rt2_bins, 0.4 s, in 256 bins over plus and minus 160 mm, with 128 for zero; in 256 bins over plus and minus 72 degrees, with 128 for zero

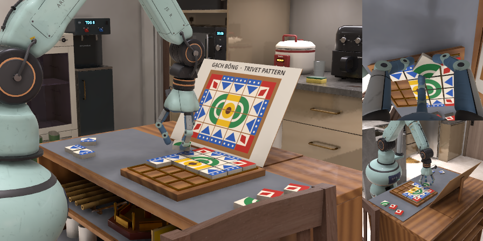R 436 -2 71, -5 9 -100, 73 -68 -9, 47, tips 0 -28 145, 30 14 146, -30 14 146. Base. Camera -385 -1038 418, 61 76 -21, 78 -63 0

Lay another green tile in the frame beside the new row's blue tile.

0 74 84 128 136 123 178 197 128 128 128 128 128 128 128 128 128 128 128 128
